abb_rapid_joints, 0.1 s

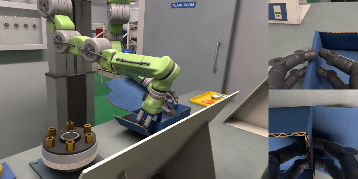R joints -9 26 45 18 135 131 -128, 555 -110 900, -26 0 -97, 0 -100 0, 0, tips 18 -8 143, 18 4 142, -18 7 143, -18 -5 143. L joints -28 -36 55 79 119 68 -65, 546 113 944, 81 22 -54, 18 -97 -14, 0, tips 18 16 145, 18 0 138, -18 -13 145, -18 13 145. Torso joints 769. Base. Camera 999 -721 1269, -62 74 -27, 76 65 5
T_ROB_R: MoveAbsJ [-9.2,25.9,45.3,17.8,135.0,130.9,-128.0], vmax, fine, tool0;
T_ROB_R: g_MoveTo 0.0;
T_ROB_R: Set_thumb [18.0,-8.5,143.4];
T_ROB_R: Set_index [18.4,3.9,142.2];
T_ROB_R: Set_middle [-18.4,7.1,143.3];
T_ROB_R: Set_ring [-18.4,-5.4,143.0];
T_ROB_L: MoveAbsJ [-27.9,-35.6,54.5,79.4,118.7,68.3,-65.3], vmax, fine, tool0;
T_ROB_L: g_MoveTo 0.0;
T_ROB_L: Set_thumb [18.1,15.8,145.0];
T_ROB_L: Set_index [18.4,-0.1,138.0];
T_ROB_L: Set_middle [-18.4,-13.1,145.4];
T_ROB_L: Set_ring [-18.4,13.4,144.9];
Set_torso [768.9];
Set_base [0.0,0.0,0.0];

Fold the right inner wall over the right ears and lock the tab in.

T_ROB_R: MoveAbsJ [-9.2,26.5,43.2,17.4,135.6,130.0,-127.5], vmax, fine, tool0;
T_ROB_R: Set_thumb [18.1,9.7,133.7];
T_ROB_R: Set_index [18.4,-21.2,126.4];
T_ROB_R: Set_middle [-18.4,-20.9,126.3];
T_ROB_R: Set_ring [-18.4,22.5,125.0];
T_ROB_L: MoveAbsJ [-27.5,-35.4,54.0,78.5,119.4,68.6,-65.3], vmax, fine, tool0;
T_ROB_L: Set_thumb [18.1,-6.7,133.3];
T_ROB_L: Set_index [18.4,15.4,128.8];
T_ROB_L: Set_middle [-18.4,19.8,125.2];
T_ROB_L: Set_ring [-18.4,-17.3,126.7];
Set_torso [767.4];
